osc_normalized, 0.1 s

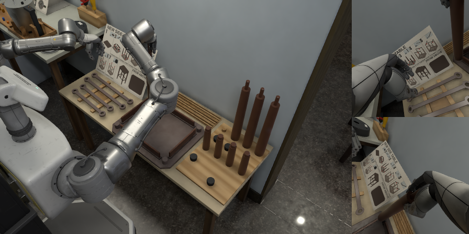R 760 175 340, 4 2 -100, 84 54 4, 28, tips 15 28 133, 25 72 135, 7 73 135, -11 67 131. L 644 438 272, 0 0 -100, -100 0 0, 36, tips 14 -24 134, 25 -77 135, 6 -76 135, -11 -77 132. Base. Camera -103 -698 1218, 52 42 -74, 63 -78 0

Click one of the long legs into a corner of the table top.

[0.003, 0.001, 0.036, 0.001, -0.008, -0.003, 0.74, 0.000, 0.000, 0.000, 0.000, 0.000, 0.000, 0.000, 0.000, 0.000, 0.000, 0.000, 0.000, 0.002, 0.001, -0.003, 0.000, 0.000, 0.000, 0.31, 0.000, 0.000, 0.000, 0.000, 0.000, 0.000, 0.000, 0.000, 0.000, 0.000, 0.000, 0.000, 0.000, 0.000, 0.000]
